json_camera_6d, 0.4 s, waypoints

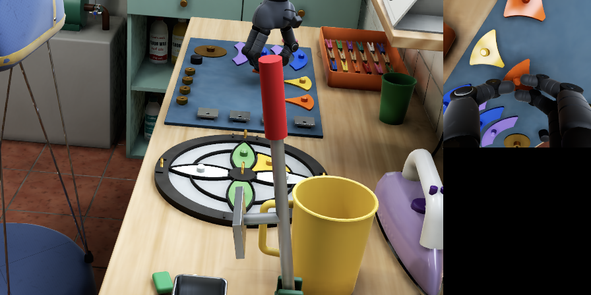R 116 -193 1784, -7 88 46, -82 21 -53, 4, tips 0 -16 159, 15 15 161, -15 6 158. Base. Camera 1522, 7 -89 -46
{"arm": {"position": [0.116, -0.193, 1.784], "rotation": [0.568, 0.418, -0.709, -0.820, 0.211, -0.532], "gripper": 0.004, "thumb": [0.000, -0.016, 0.159], "index": [0.015, 0.015, 0.161], "middle": [-0.015, 0.006, 0.158]}, "base": [0.000, 0.000, 0.000]}

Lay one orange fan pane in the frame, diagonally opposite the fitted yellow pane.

{"arm": {"position": [0.094, -0.170, 1.675], "rotation": [0.137, 0.466, -0.874, -0.988, 0.001, -0.154], "gripper": 0.000, "thumb": [0.000, -0.011, 0.155], "index": [0.015, 0.007, 0.157], "middle": [-0.015, 0.006, 0.157]}, "base": [0.000, 0.000, 0.000]}
